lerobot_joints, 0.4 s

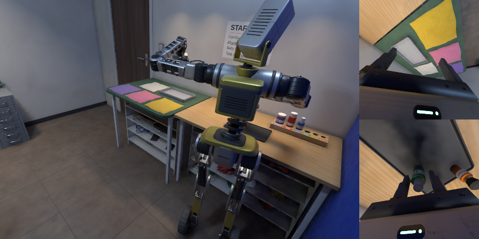R joints 64 21 -86 91 66 -86 23, 419 -46 865, 0 0 -100, -74 67 0, 50. L joints 85 86 -63 97 -99 98 -143, 409 520 1143, 27 15 -95, -50 87 0, 110. Torso joints 474. Base. Camera -879 -68 1451, 81 35 -47, 42 -90 6
{"right_j1.pos": 64.3, "right_j2.pos": 20.9, "right_j3.pos": -85.9, "right_j4.pos": 91.4, "right_j5.pos": 65.9, "right_j6.pos": -85.5, "right_j7.pos": 22.7, "right_grip.pos": 45, "left_j1.pos": 85.0, "left_j2.pos": 86.5, "left_j3.pos": -63.0, "left_j4.pos": 96.9, "left_j5.pos": -99.2, "left_j6.pos": 97.8, "left_j7.pos": -142.5, "left_grip.pos": 100, "t1.pos": 474.3, "forward.pos": 0.0, "left.pos": 0.0, "turn_left.pos": 0.0}

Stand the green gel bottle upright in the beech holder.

{"right_j1.pos": 64.2, "right_j2.pos": 20.9, "right_j3.pos": -86.0, "right_j4.pos": 91.3, "right_j5.pos": 65.9, "right_j6.pos": -85.5, "right_j7.pos": 22.7, "right_grip.pos": 38, "left_j1.pos": 85.0, "left_j2.pos": 86.5, "left_j3.pos": -63.0, "left_j4.pos": 96.9, "left_j5.pos": -99.2, "left_j6.pos": 97.8, "left_j7.pos": -142.5, "left_grip.pos": 100, "t1.pos": 474.3, "forward.pos": -0.2, "left.pos": 0.0, "turn_left.pos": 0.0}
